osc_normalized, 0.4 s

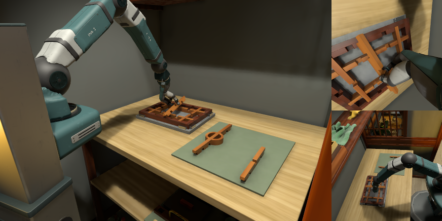R 652 -157 77, 35 -66 -67, 20 74 -64, 2, tips 17 35 124, 16 58 125, 6 45 62. Base. Camera -347 -526 452, 86 37 -36, 38 -92 -3

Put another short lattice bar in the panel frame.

[0.010, -0.082, -0.095, 0.000, 0.027, -0.001, 1.00, 0.000, 0.000, 0.000, 0.000, 0.000, 0.000, 0.000, 0.000, 0.000, 0.000, 0.000, 0.000]
